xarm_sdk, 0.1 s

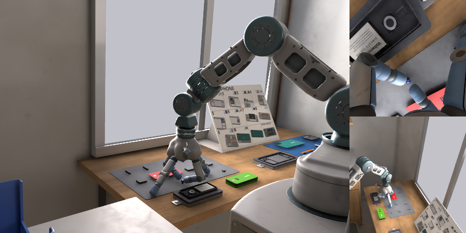R 499 -1 753, 0 0 -100, 99 13 0, 14, tips 0 -16 128, 124 0 138, 0 17 127, -125 0 138. Camera -175 596 1162, 76 -62 -21, -62 -78 5
arm.set_servo_cartesian([498.7, -1.4, 752.9, -179.9, 0.0, 97.4])
arm.set_gripper_position(75)
arm.move_thumb(0.0, -16.2, 127.5)
arm.move_index(124.3, 0.0, 137.9)
arm.move_middle(0.0, 16.9, 127.3)
arm.move_ring(-124.6, 0.0, 137.5)

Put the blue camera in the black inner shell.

arm.set_servo_cartesian([498.7, -1.4, 752.8, -179.9, 0.0, 97.4])
arm.set_gripper_position(26)
arm.move_thumb(0.0, -11.2, 127.5)
arm.move_index(124.5, 0.0, 138.6)
arm.move_middle(0.0, 11.9, 127.3)
arm.move_ring(-123.6, 0.0, 137.6)
